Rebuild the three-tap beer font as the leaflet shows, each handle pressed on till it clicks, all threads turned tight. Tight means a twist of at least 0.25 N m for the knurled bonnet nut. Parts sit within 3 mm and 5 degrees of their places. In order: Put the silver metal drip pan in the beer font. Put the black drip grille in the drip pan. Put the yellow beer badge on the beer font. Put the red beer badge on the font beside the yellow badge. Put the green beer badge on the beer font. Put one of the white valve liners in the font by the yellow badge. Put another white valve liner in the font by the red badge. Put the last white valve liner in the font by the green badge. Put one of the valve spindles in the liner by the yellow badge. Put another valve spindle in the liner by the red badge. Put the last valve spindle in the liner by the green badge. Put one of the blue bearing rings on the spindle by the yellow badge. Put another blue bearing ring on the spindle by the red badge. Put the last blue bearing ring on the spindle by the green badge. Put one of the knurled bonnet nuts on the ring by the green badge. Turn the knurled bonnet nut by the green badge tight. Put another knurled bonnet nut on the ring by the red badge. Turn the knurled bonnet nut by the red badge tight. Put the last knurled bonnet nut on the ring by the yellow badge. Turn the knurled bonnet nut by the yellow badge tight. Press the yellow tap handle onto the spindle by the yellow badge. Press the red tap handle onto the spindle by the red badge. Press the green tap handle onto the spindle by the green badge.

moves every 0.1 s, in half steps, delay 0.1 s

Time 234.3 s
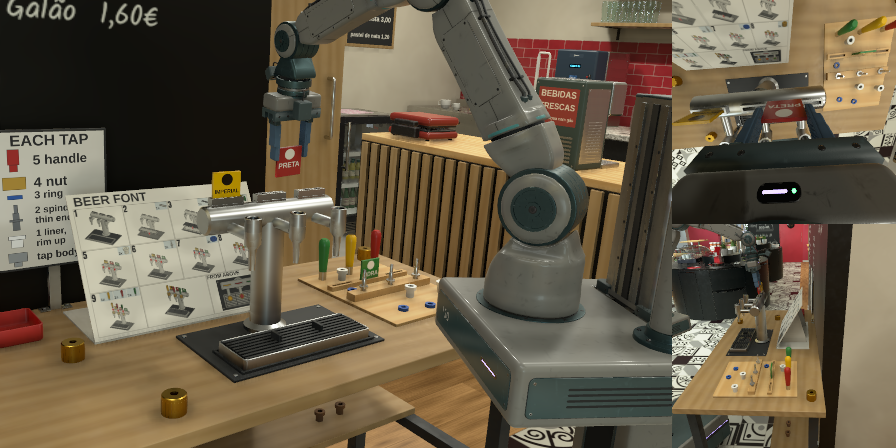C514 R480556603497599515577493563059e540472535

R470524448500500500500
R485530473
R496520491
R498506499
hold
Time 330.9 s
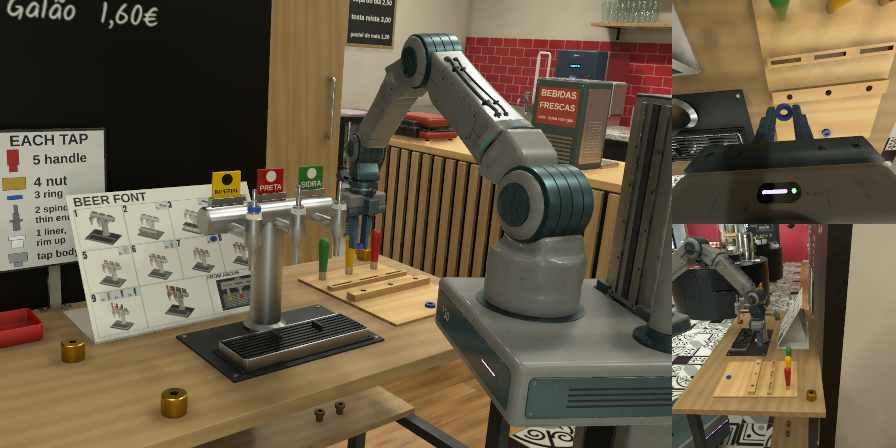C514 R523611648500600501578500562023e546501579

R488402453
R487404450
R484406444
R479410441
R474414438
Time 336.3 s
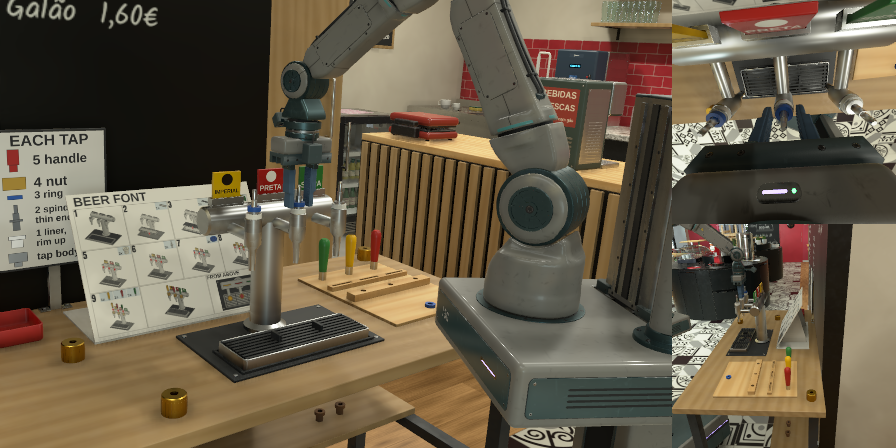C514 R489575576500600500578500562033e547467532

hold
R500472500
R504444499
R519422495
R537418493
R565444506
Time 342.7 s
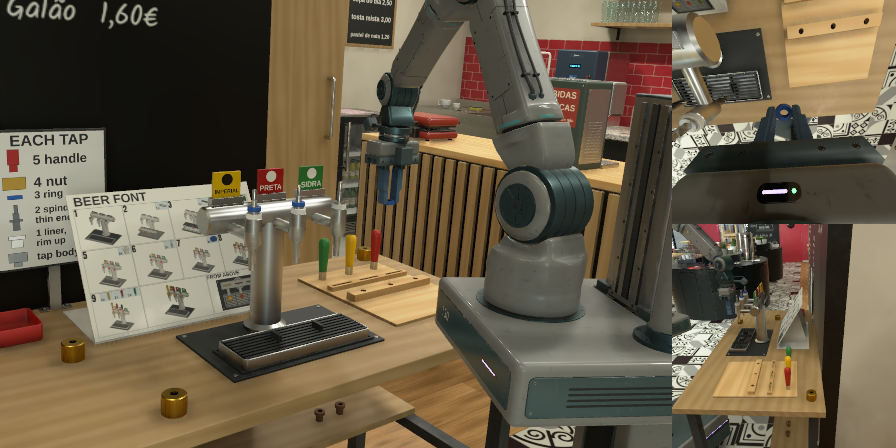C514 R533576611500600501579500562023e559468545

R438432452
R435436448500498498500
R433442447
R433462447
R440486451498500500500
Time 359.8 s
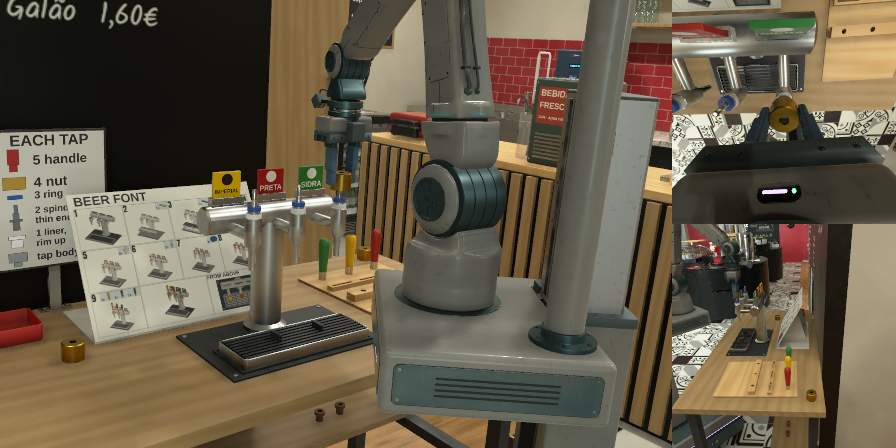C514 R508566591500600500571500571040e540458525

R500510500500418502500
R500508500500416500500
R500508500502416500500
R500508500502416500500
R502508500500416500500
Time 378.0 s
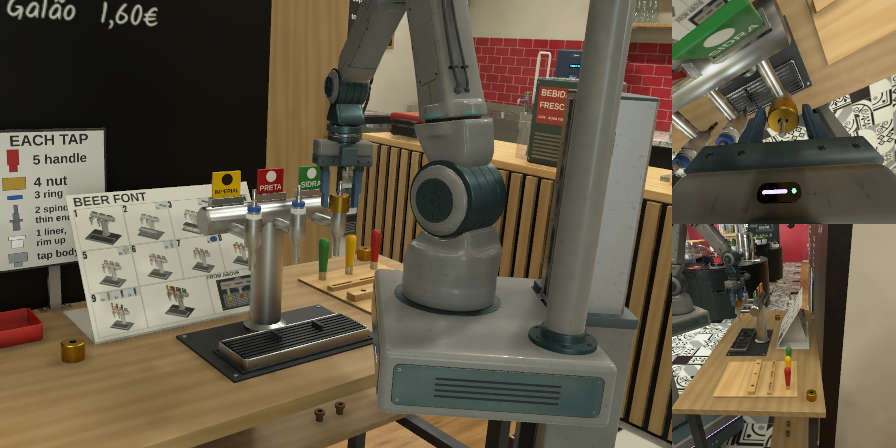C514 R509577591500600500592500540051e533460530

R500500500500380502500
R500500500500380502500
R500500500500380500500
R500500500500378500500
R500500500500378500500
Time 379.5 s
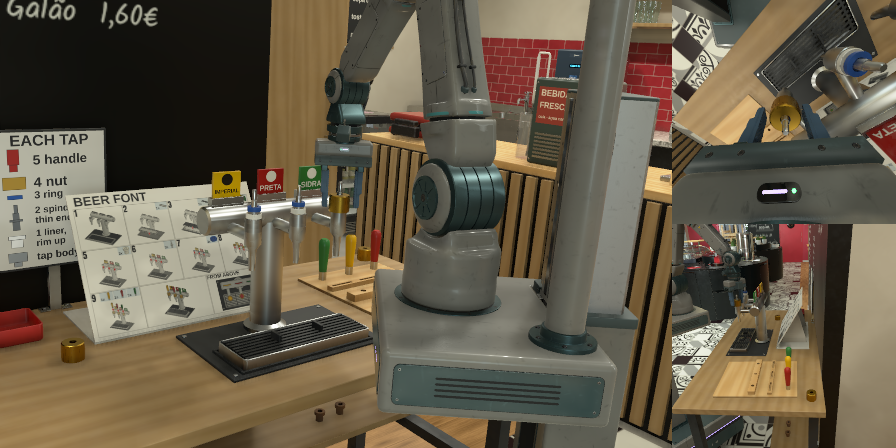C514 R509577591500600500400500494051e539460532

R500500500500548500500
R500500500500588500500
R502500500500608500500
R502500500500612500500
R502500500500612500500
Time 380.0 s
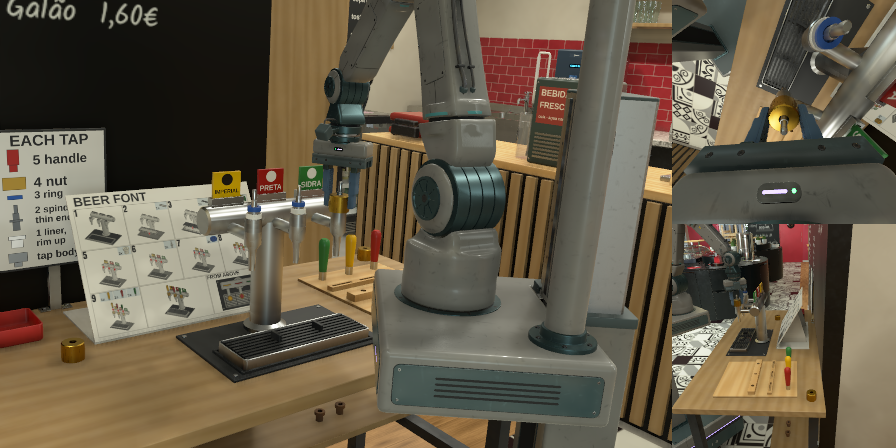C514 R509577591500600500411500547040e537460532

R500500500500614500500
R500500500500614498500
R500500500500612498500
R500500502500612498500
R499500502500612500500
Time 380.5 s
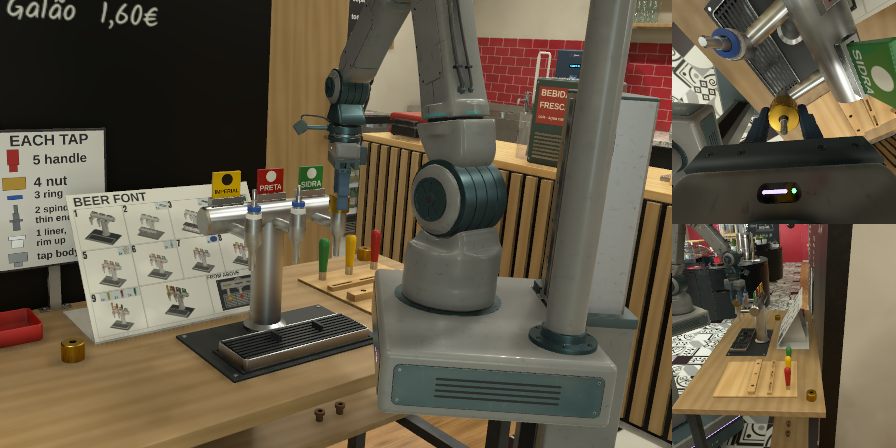C514 R509577591500600500496500600040e536460531

R499500504500612500500
R499500504500612500500e498502500
R499500504500612500500
R501500506500612500500
R501500506500612500500
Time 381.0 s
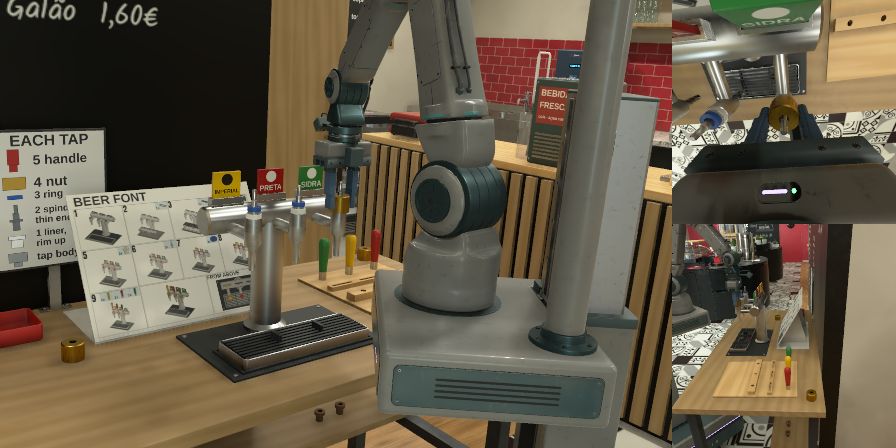C514 R509577590500600500584500554040e534461530

R501500506500612500500
R501500506500612498500
R501500506500612498500
R503500505500614498500
R503500505500614498500
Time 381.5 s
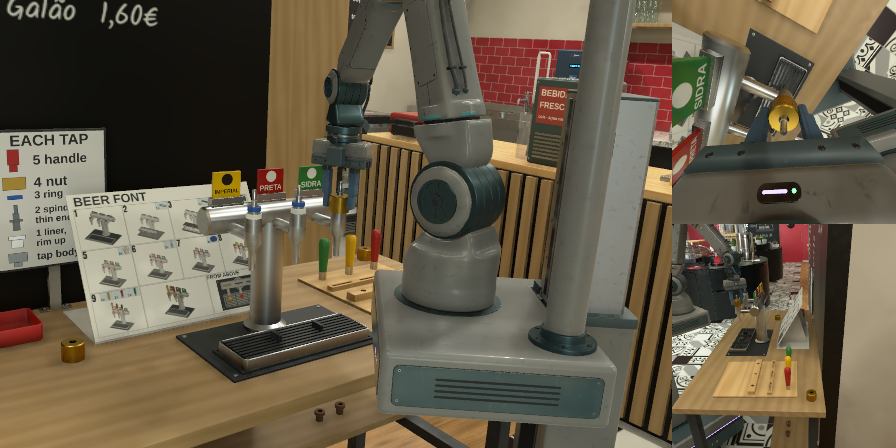C514 R508577590500600500589500455040e532461529

R505500505500612498500
R505500505500612498500
R505500505500612498500
R505500503500612498500
R507500502500612498500
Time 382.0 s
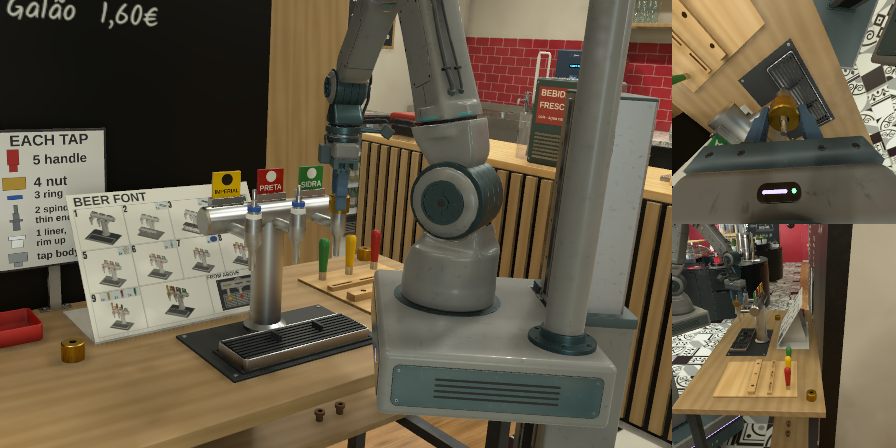C514 R508577591500600500505500400040e528461527

R507500502500612498500
R506500500498614499500
R506500500498598499511
R504500501500522498500
R502500500500442500500
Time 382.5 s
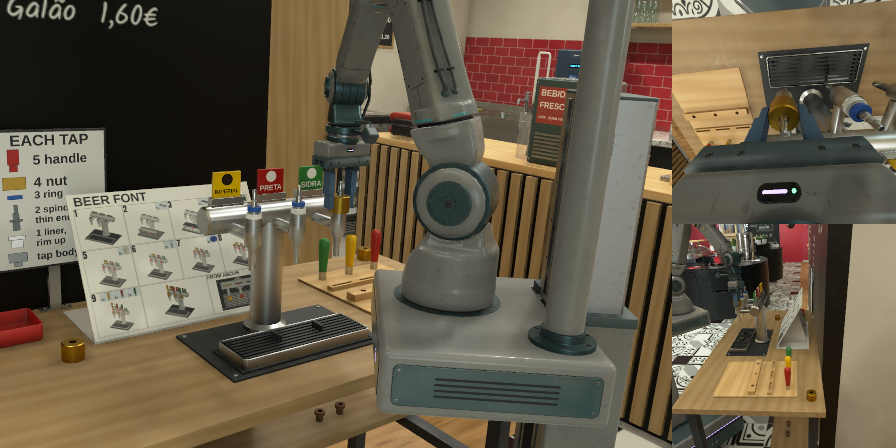C514 R508577591500600500418500442050e524462525

R500500500500402500500
R500500500498394500500
R500500500498394500500
R500500500500396500500
R500500498500396502500
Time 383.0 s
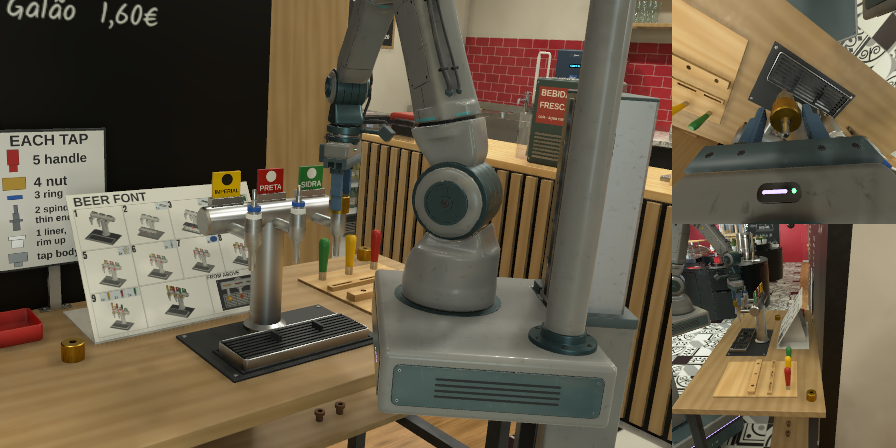C514 R509577591500600500482500402051e527461527

R500500498500394502500
R500500500500394500500
R500500502500396500500
R500500500500396500500
R500500500500396500500
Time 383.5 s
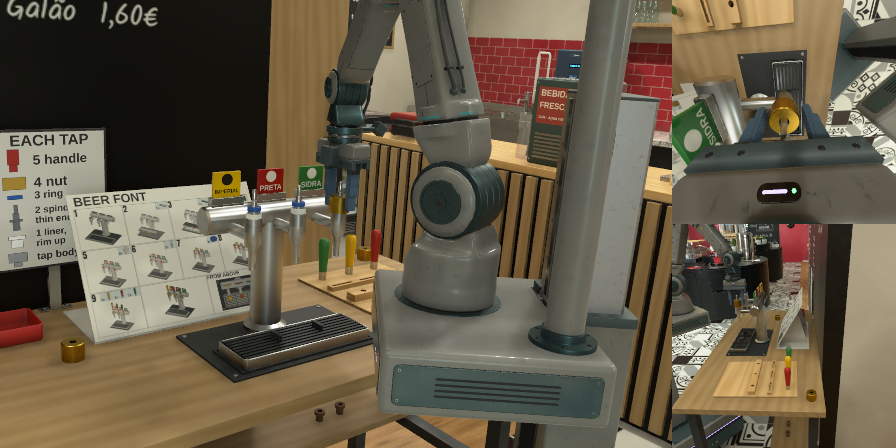C514 R509578591500600500572500430051e530461529

R500500500500394500500
R500500500498394500500
R500500500498396500500
R500500500500396500500
R500500500500394500500
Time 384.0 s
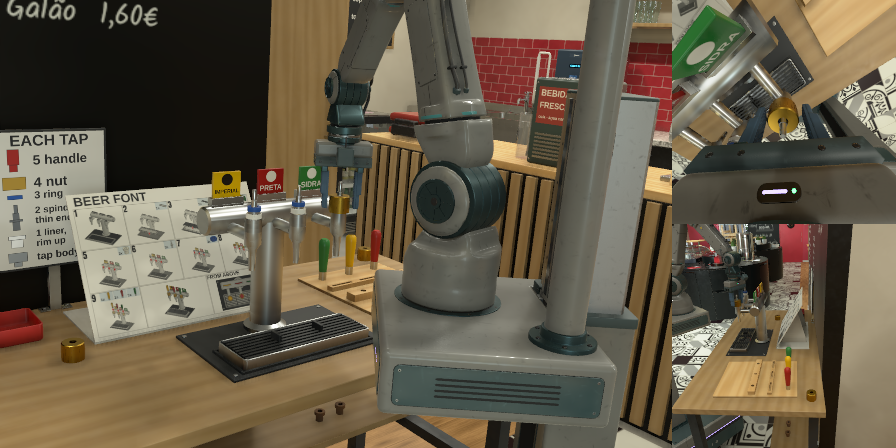C514 R509578591500600500598500520051e533461530

R502500500500394500500
R500498500500396502500
R500498500500396502500
R500500500500394500500
R500500500500408500476
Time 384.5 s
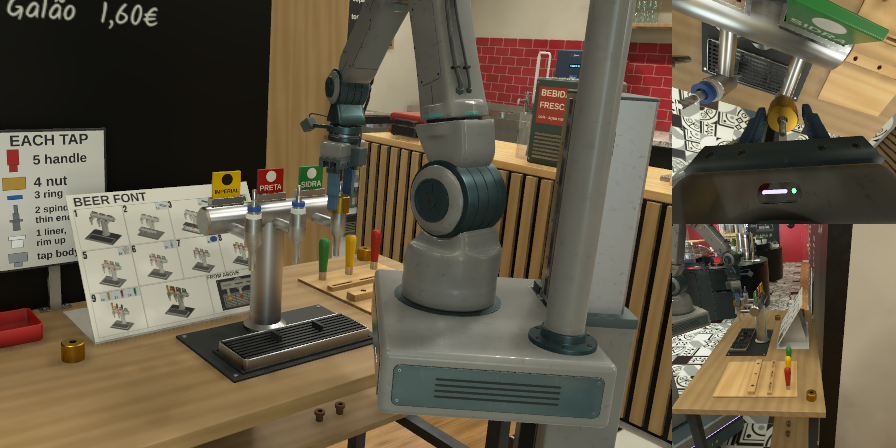C514 R509577591500600500538500593051e535461531

R500500500500482500500
R500500500500562500500
R500500502500600500500
R501500504500606498500
R501500504500608498500
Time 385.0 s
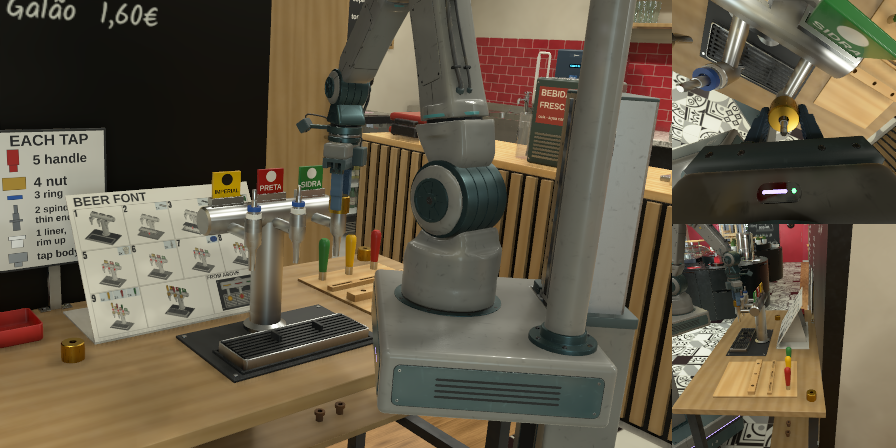C514 R509578591500600500540500592040e535461531

R501500504502608500500
R501500504502608500500e498500500
R501500504501608498500
R501500506500608498500
R501500506500608498500
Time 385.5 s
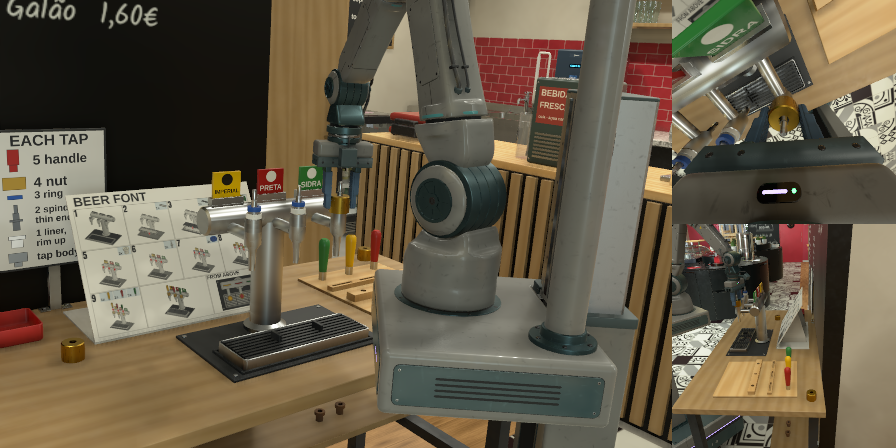C514 R508578590500600500598500518040e533460530

R503500505501608498500
R503500505501610498500
R503500505501610498500
R503500505500608498500
R505500505500608498500
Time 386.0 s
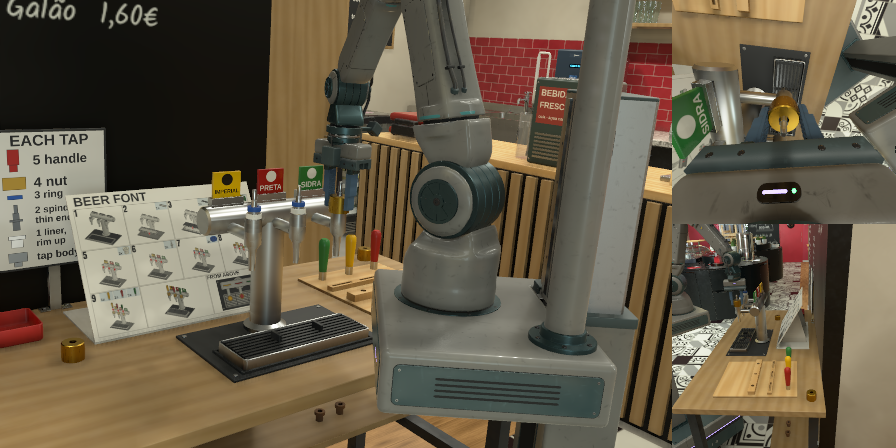C514 R508578591499600500569500428040e531461529

R505500503500608498500
R505500503499608496500
R503500503500610498500
R500500502500610498500
R503500503500604500500
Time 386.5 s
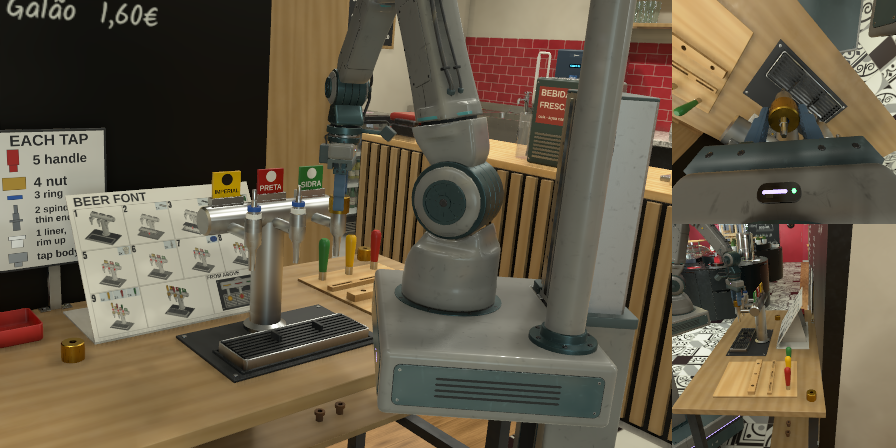C514 R509578591500600500480500402040e527461527

R503500503500568500500
hold
hold
R501500504500502500500
hold
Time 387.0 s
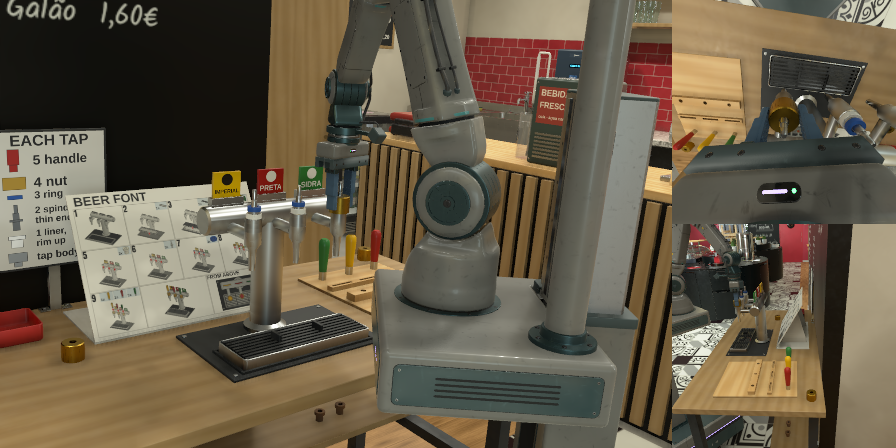C514 R509578591500600500437500423039e525462526

hold
R501500504500510500500
R501500504500516500500
R500500500500498500500
hold
hold
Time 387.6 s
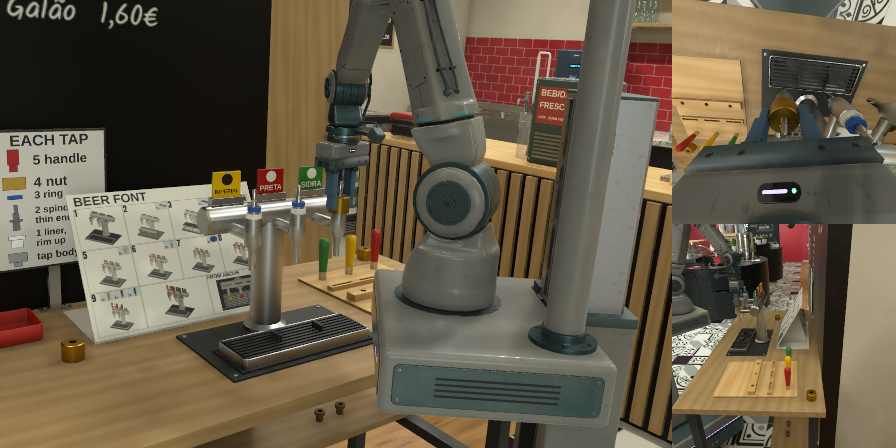C514 R509578591500600500435500424039e525462526

hold
hold
R500500502500508500500
R500500502500518500500
R500500502500526500500
R500500502500528500500
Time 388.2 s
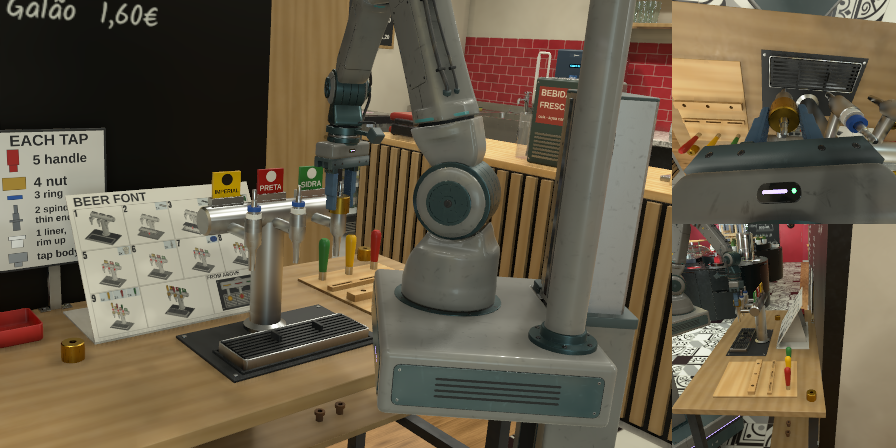C514 R509578591500600500431500427040e525462526

R500500502500520500500
hold
hold
R500500500500504500510
hold
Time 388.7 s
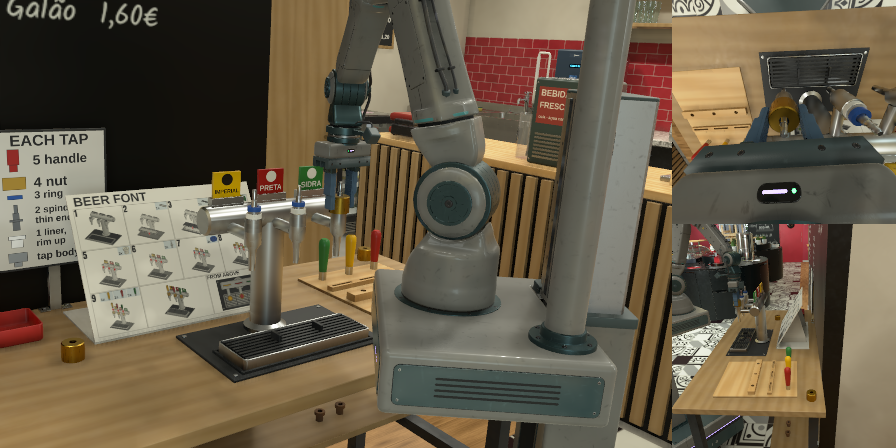C514 R509578591500600500425500434045e524462526

hold
hold
R500474500
R500446500
R499418496500498500500
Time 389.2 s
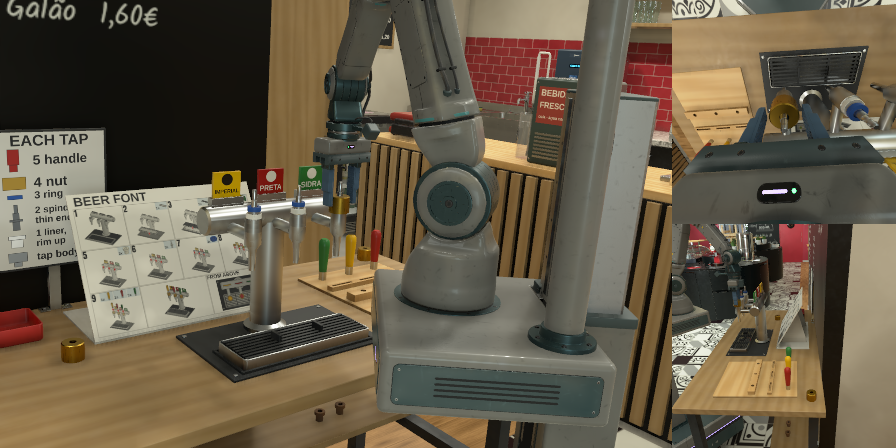C514 R508574591500600500424500435050e526461525

R492406492500492500500
R468414479500486500500
R445432462500480500506
R423460449500476498500
R414484443498476499500
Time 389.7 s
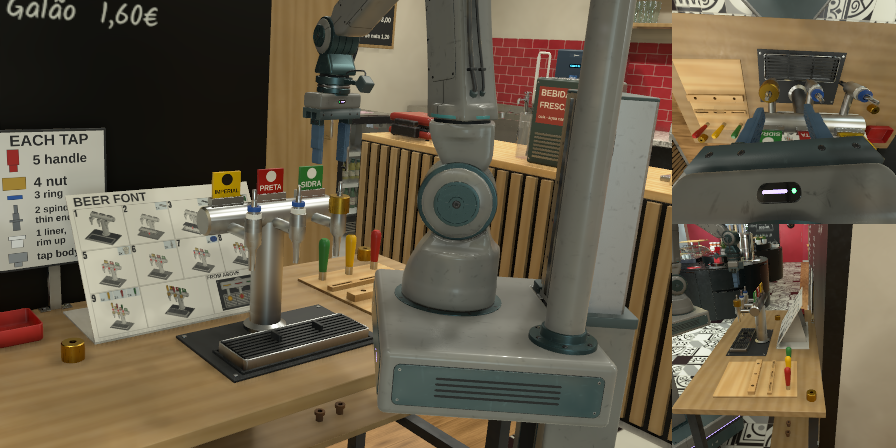C514 R500553585500600501432501427056e541457517

R409504440498474500500
R407514443500472500500
R410522444500472500500
R410528446498470500500
R411534448499470502500
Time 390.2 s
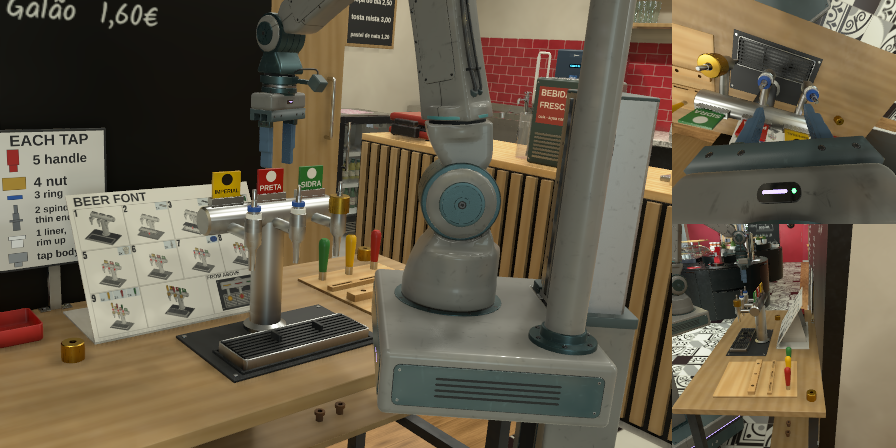C514 R476556570501600500452501412056e533458515

R411538450499470502500
R414542452500470500500
R414544454500468500500
R415548455499468502500
R416550459499468502500
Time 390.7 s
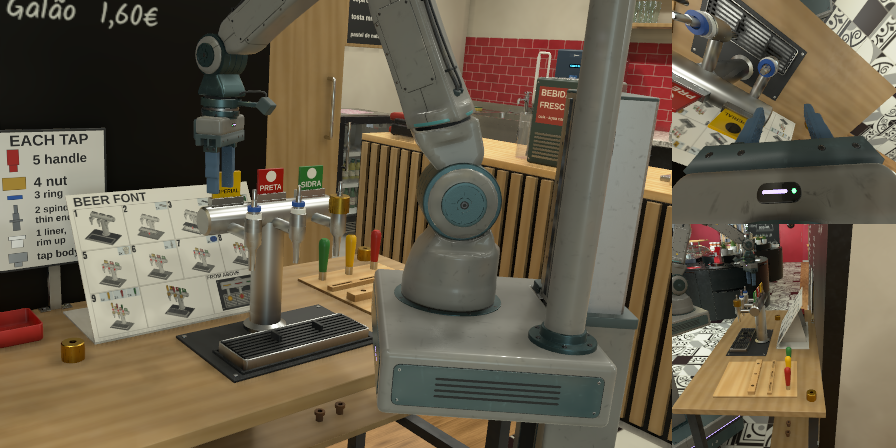C514 R452567558501600500480500402056e515463513

R416554461500468502500
R417558463500468500500
R419560467500468500500
R420562471499468502500
R421566472499470502500
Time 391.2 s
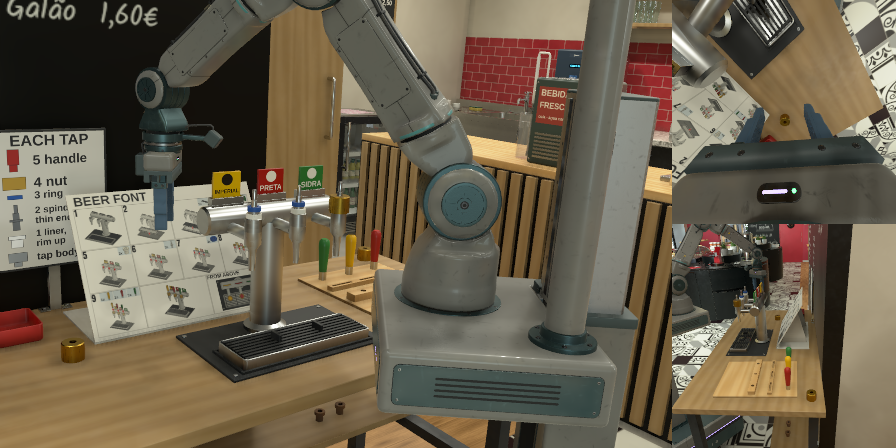C514 R429582548501600500510500400056e495474512

R422570476500470502500
R423574482500470502500
R427574487500472502500e438570518
R428578493499472502500
R432582499499472502500
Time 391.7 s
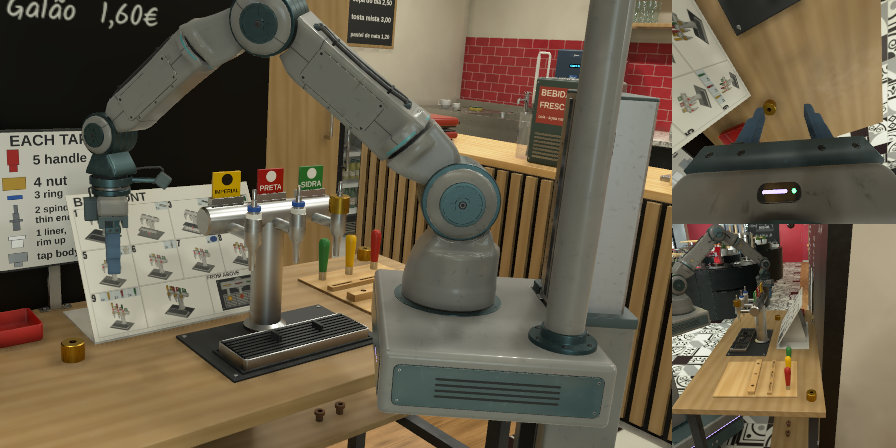C514 R408601543501600500537500407056e477491514

R435586506500474500500
R441586511500476502500
R449584519500478502500
R459576525500482502500
R471558524500486502500
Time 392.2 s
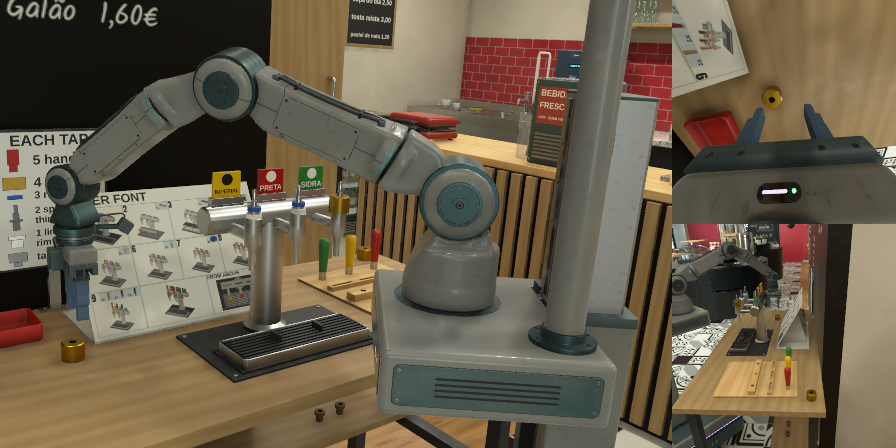C514 R392624545501600500557499418056e463516520

R482540519500490502500
R493518512
R497506505
hold
hold
hold
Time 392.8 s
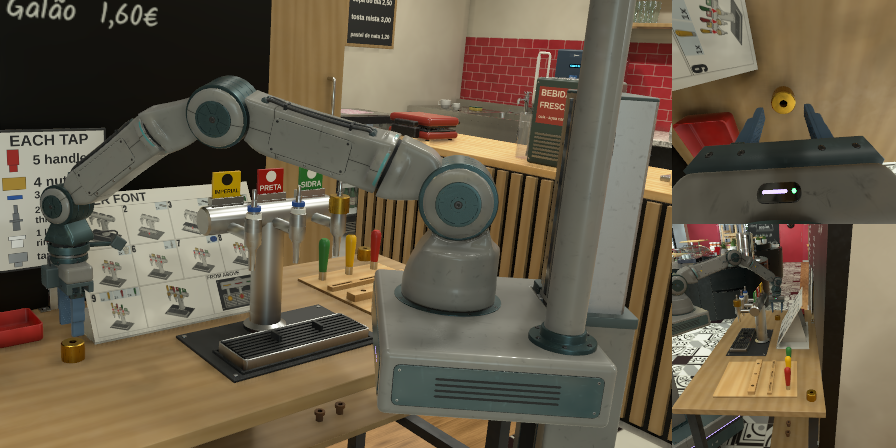C514 R389632549500600500562500422056e460527524

R500516502
R501534504
R501544504
R500540502
R502536501
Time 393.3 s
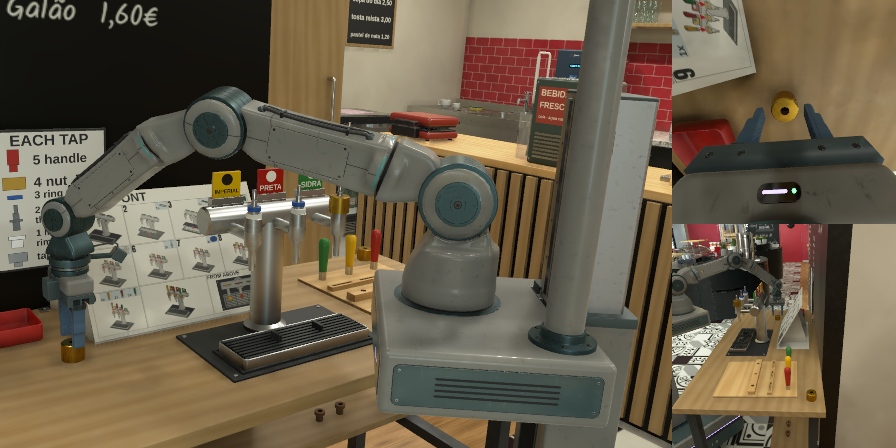C514 R389639549500600500562500422056e459531524

R500528500
R498516500
hold
hold
R502500500500500500460
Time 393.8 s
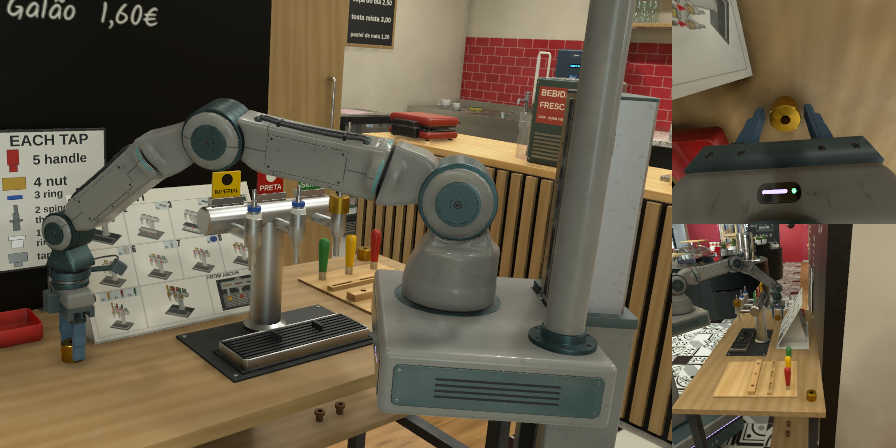C514 R389644549500600500562500422056e458536525

R502500500500500500460
R500500500500500500460
R500500500500500500490
R500500500500500500490
R500500500500500500490
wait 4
R502472500
R502444501500498500500
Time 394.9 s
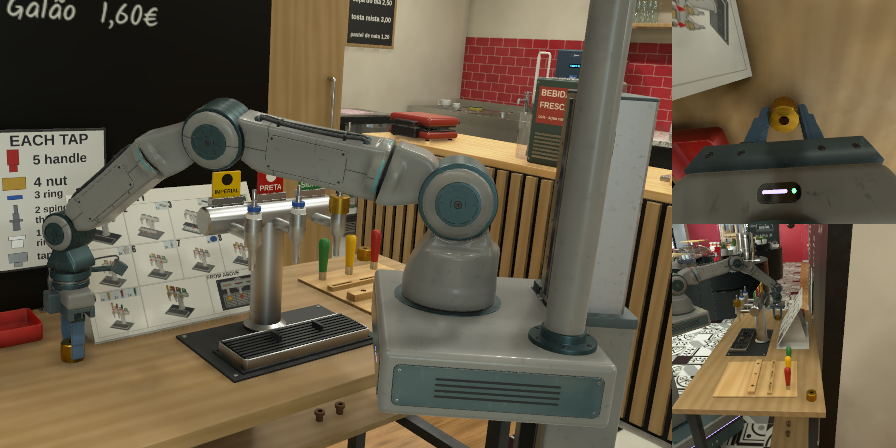C514 R389644549500600500562500422041e458536525

R509412502500490500500
R521398503500482500500
R532392504500474500500
R541396506500468498500e542404510
R549400508500464498500
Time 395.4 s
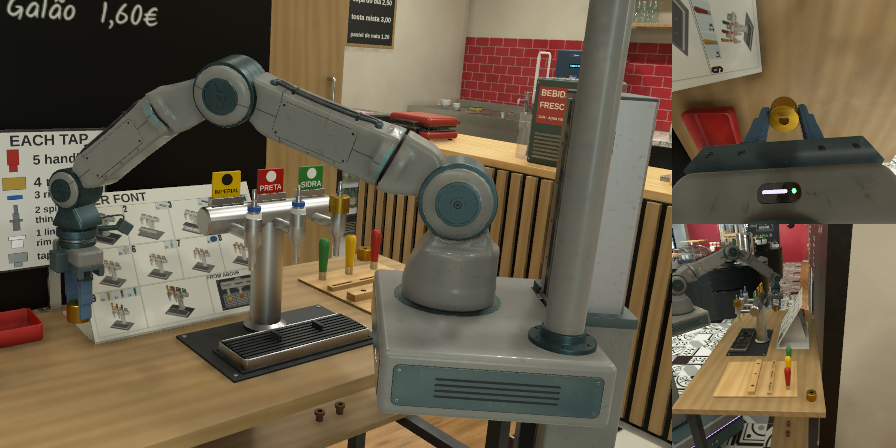C514 R393622550500600500571501430041e463516524

R556402511500462500500
R565406511500460500500
R569410512500458498500
R572414515500456498500
R574416514500454498500
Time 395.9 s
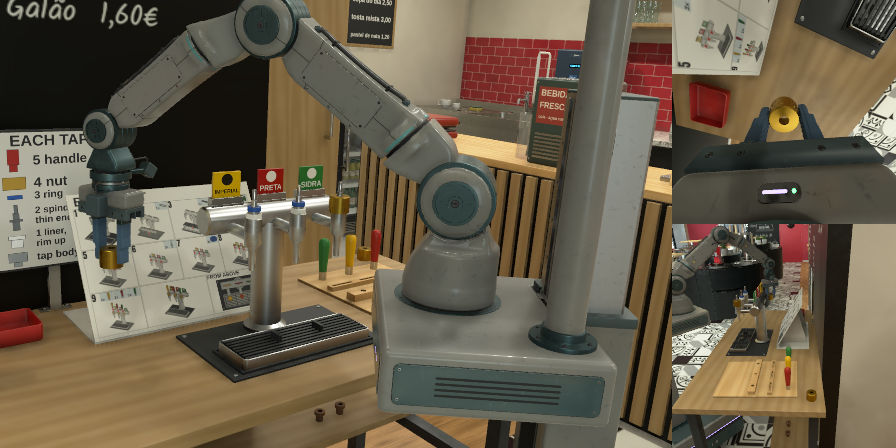C514 R409596552500600501591500459041e479491526

R578420513500454500500
R582424514500454500500
R584426516500454498500
R585428518500454498500
R587432519500456498500
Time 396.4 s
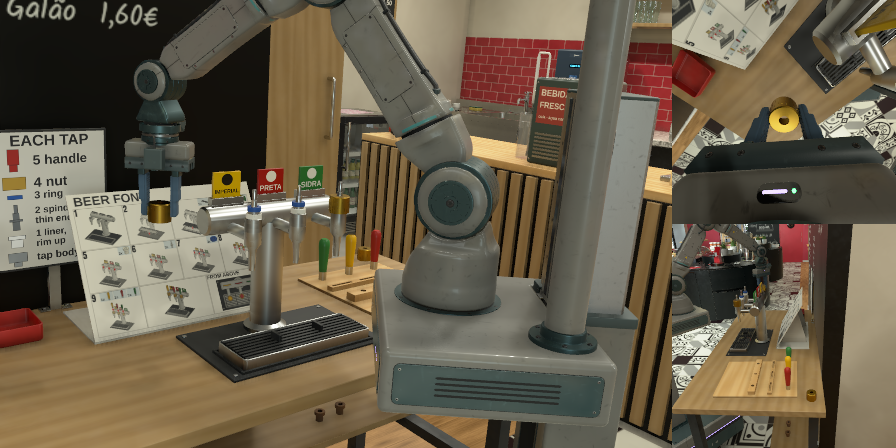C514 R430575555500600501600500501041e500472527

R589436519498456500500
R592438520498458500500
R594442522500460498500
R597446523500462498500
R597452525500464498500
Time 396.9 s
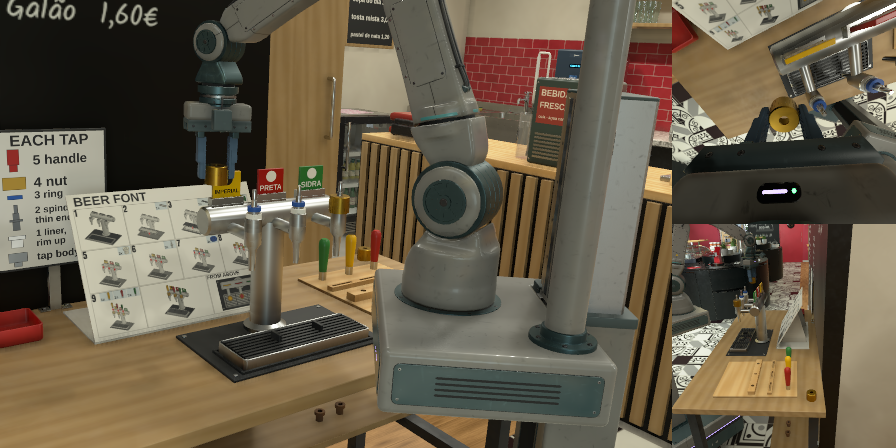C514 R454559560500600500592500540041e524461523

R600458528500468500500
R601468534500474500500
R601488541
R590512545500496498500
R556546544
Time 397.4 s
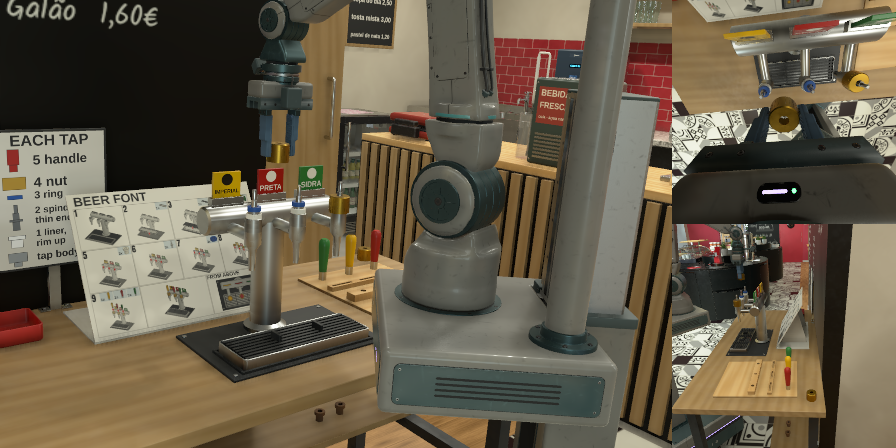C514 R481550568499600500579501561041e542457515

R524570537
R505568521
R500548508
R502522500
hold
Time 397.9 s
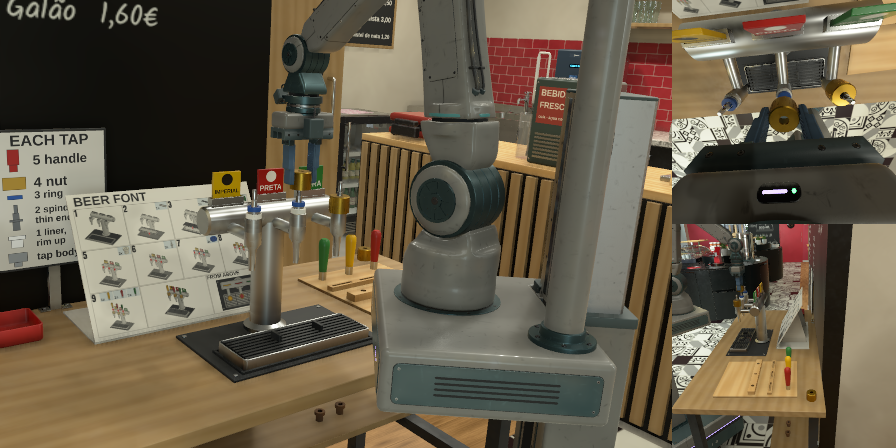C514 R489564575501600499579500562041e538458520

hold
hold
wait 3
R498502500500480500500
R497506503500446502500
R497508505500422502500
